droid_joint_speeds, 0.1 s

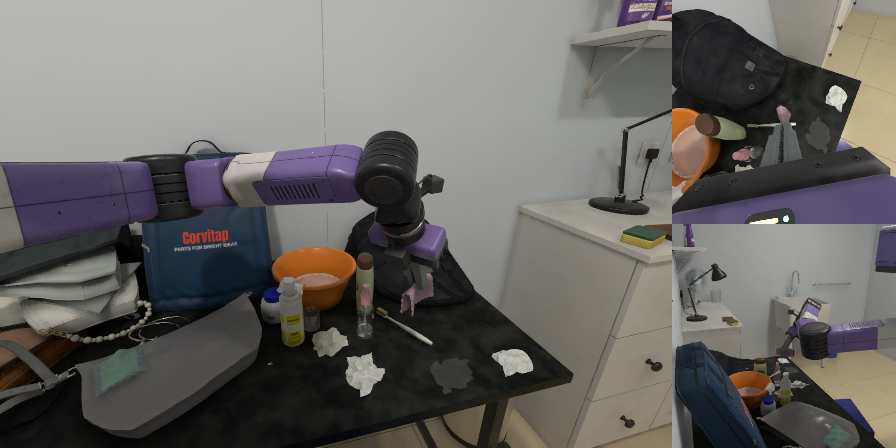R joints 20 80 85 104 127 87 -71, 578 -573 167, 31 -40 -86, -79 -62 0, 3. Torso joints 346. Camera 136 -315 470, 91 -21 -36, -23 -97 -1

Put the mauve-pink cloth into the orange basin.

[-0.29, 0.21, -0.23, 0.04, -0.33, 0.15, 0.19, 0.98, 0.000]
